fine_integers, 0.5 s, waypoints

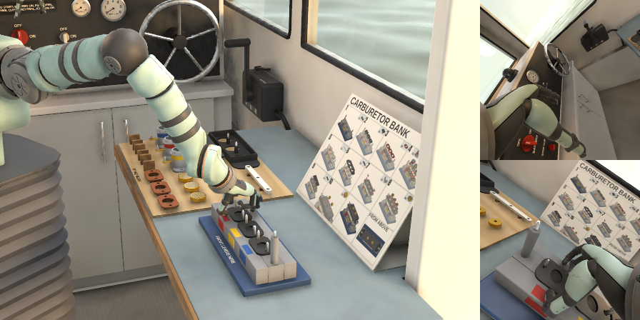R 274 -627 60, 13 20 -97, 85 -52 1, 36, tips 13 6 94, 12 72 94, 5 37 62. L 441 369 383, 0 0 -100, -100 0 0, 81, tips 13 10 103, 18 -89 104, 3 -89 105. Base. Camera -817 -1516 786, 72 58 -39, 63 -78 0
27421,-62662,5984,-26252,-14756,-3269,3563,1294,630,9396,1237,7223,9447,545,3684,6236,44053,36865,38261,-22182,22199,10,8060,1272,1027,10333,1779,-8898,10428,345,-8948,10526,0,0,0

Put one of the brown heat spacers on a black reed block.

27329,-58697,14659,-26491,-14846,-2790,3600,1299,619,9393,1279,7235,9449,546,3688,6251,44053,36891,38262,-22190,22208,-8,8060,1272,1027,10333,1779,-8899,10428,345,-8948,10526,-2,6,3
